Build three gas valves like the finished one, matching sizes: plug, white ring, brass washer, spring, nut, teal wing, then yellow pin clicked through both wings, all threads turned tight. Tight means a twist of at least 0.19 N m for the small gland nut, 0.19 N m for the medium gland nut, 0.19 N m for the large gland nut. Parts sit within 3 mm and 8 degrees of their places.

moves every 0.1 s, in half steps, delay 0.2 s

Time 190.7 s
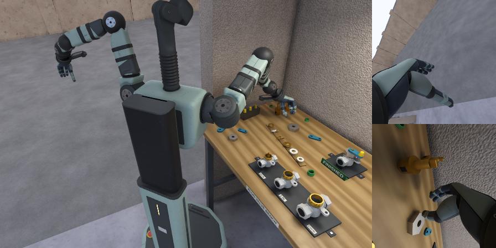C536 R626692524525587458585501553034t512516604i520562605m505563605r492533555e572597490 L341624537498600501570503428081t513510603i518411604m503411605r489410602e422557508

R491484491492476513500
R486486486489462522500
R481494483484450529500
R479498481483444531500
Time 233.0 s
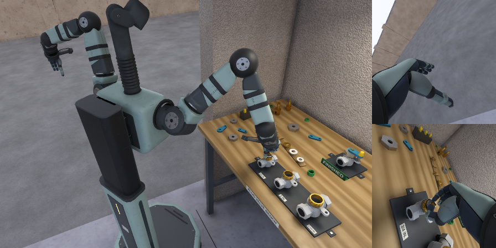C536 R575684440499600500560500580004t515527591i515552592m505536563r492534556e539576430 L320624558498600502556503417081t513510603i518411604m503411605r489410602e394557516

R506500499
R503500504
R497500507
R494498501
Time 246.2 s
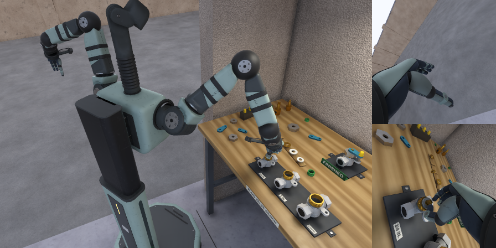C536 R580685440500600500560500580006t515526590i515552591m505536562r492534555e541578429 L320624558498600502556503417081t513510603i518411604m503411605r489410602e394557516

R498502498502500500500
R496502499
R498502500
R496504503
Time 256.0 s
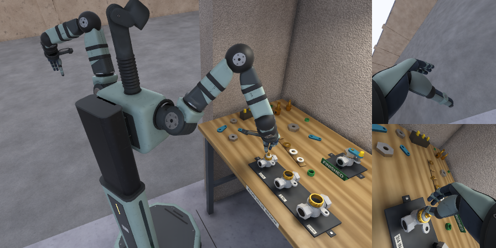C536 R576681445499600501561500580011t512528604i520551605m505551605r492534556e537574433 L320624558498600502556503417081t513510603i518411604m503411605r489410602e394557516

hold
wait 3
R499500496
hold
hold
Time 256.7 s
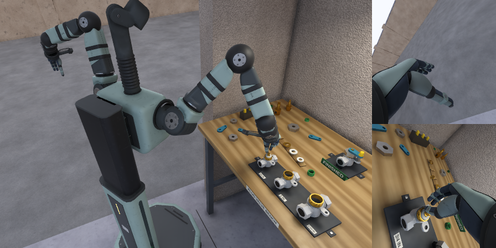C536 R576681445500600501561500580010t512528604i520551605m505551605r492534556e537574433 L320624559498600502556503417081t513510603i518411604m503411605r489410602e394557516

R502498498
hold
hold
hold
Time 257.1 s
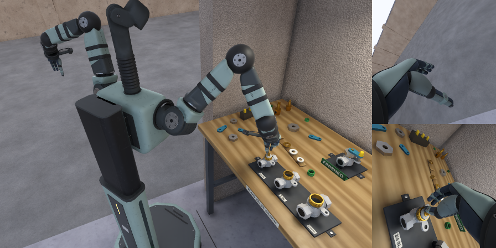C536 R577681444500600501561500580010t513528604i520551605m505551605r492534556e537574433 L320624559498600502556503417081t513510603i518411604m503411605r489410602e394557516

hold
hold
R498500498
Rt499500500
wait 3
R498500500t499499500
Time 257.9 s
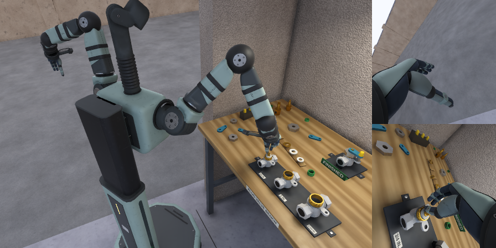C536 R577681444500600501561500580010t513528604i520551605m505551605r492534556e537574433 L320624559498600502556503417081t513510603i518411604m503411605r489410602e394557516

hold
hold
R498498498
hold
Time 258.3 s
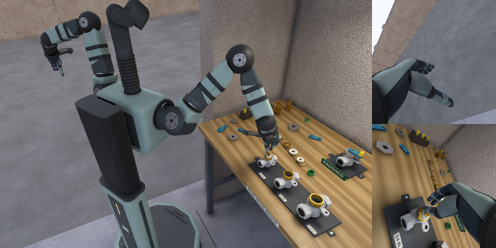C536 R576681445500600501561500580011t512527604i520551605m505551605r492534556e537574433 L320624559498600502556503417081t513510603i518411604m503411605r489410602e394557516

hold
R498498500
hold
hold
hold
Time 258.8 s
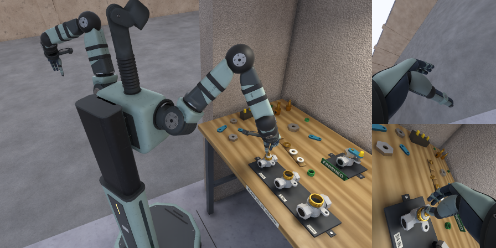C536 R576681445500600501561500580011t512527604i520551605m505551605r492534556e537574433 L320624559498600502556503417081t513510603i518411604m503411605r489410602e394557516

hold
R498500498
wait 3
R497490496
R496482490498500498500
R493486481
R492498477
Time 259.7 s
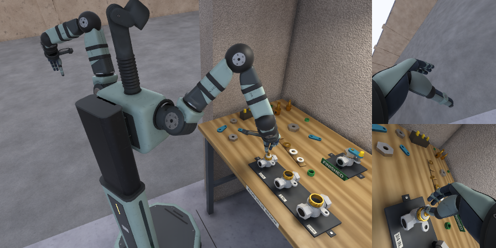C536 R576679444500600500561500580011t512527604i520551605m505551605r492534556e536573433 L320624559498600502556503417081t513510603i518411604m503411605r489410602e394557516

R495510483
R499516492t500501500
R501514496
R500508498
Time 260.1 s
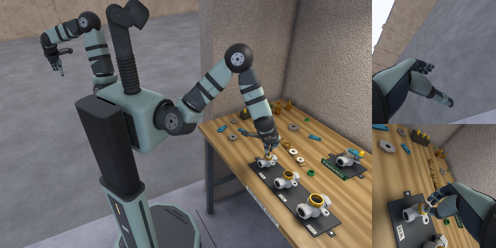C536 R575681441500600500561500580011t512527604i520551605m505551605r492534556e537574431 L320624558498600502556503417081t513510603i518411604m503411605r489410602e394557516

R500504498
hold
R499500496
R499500496
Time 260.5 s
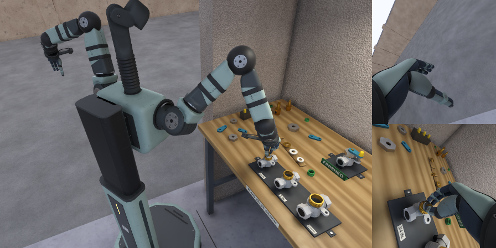C536 R576682441500600500561500580010t512528604i520551605m505551605r492534556e538575431 L320624559498600502556503417081t513510603i518411604m503411605r489410602e394557516

R499502496
R499502496
hold
R499500496
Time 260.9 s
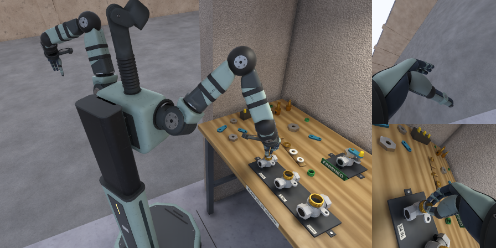C536 R576682440500600500561500580010t512528604i520551605m505551605r492534556e538575430 L320624559498600502556503417081t513510603i518411604m503411605r489410602e394557516

hold
R498502498
R498504500
hold
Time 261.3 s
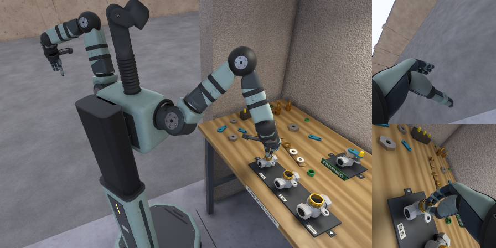C536 R576682440500600500561500580010t512528604i520551605m505551605r492534556e538575430 L320624559498600502556503417081t513510603i518411604m503411605r489410602e394557516

R498504500
Rt501499500m500501500
hold
Rm500502501
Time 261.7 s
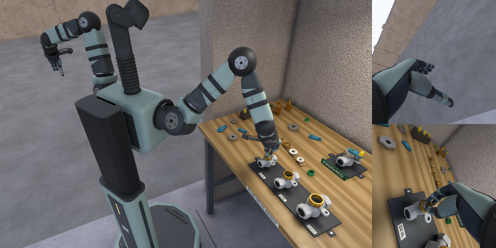C536 R576683440501600500561500580010t512528604i520551605m505550605r492534556e539575430 L320624559498600502556503417081t513510603i518411604m503411605r489410602e394557516

hold
hold
R500502498
R499502496t501500501m500503502
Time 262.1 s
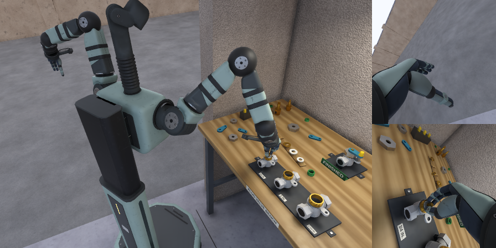C536 R576683440501600500561500580010t512527604i520551605m505550605r492534556e539575430 L320624559498600502556503417081t513510603i518411604m503411605r489410602e394557516

hold
R501502496
hold
R501504494
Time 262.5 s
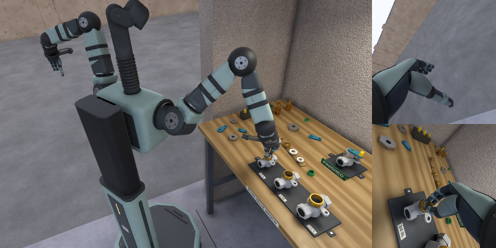C536 R576683440500600500561500580010t513528605i520551605m505551605r492534556e539575430 L320624559498600502556502417081t513510603i518411604m503411605r489410602e394557516

hold
Rt500499500
Rm500501500
Rm500501500
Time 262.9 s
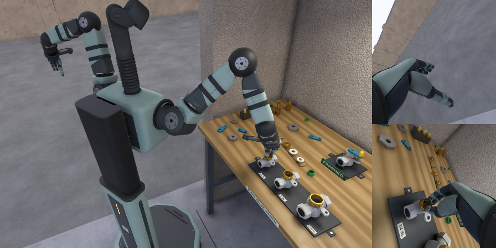C536 R576683439500600500561500580011t513528605i520551605m505552606r492534556e539576429 L320624559498600502556503417081t513510603i518411604m503411605r489410602e394557516

hold
R500500498
hold
Rm501500500
Rt500499500i500501500m500501500
Rt500496500i500505500m500505500
Rt500495500i500507500m500507500
Ri500508500
Ri500506500m500503500
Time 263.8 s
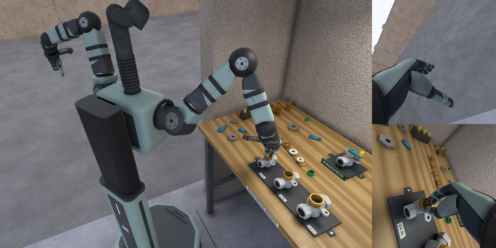C536 R576683439500600500561500580018t513524605i520554605m505556605r492534556e539576429 L320624559498600502556503417081t513510603i518411604m503411605r489410602e394557516

Ri500502500m500499500
Ri500499500
R498488498i500498500
R498476498i500498500
